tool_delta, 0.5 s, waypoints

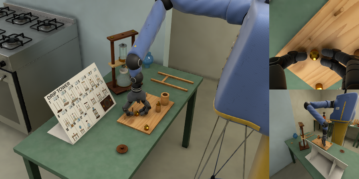R 13 1115 1349, 1 100 0, 97 -1 22, 36, tips 0 -30 158, 15 28 160, -15 28 160. Base. Camera 1136, 0 57 82, 100 0 0

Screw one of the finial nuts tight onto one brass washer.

R500500508500500500499t500500500i500500500m500500500
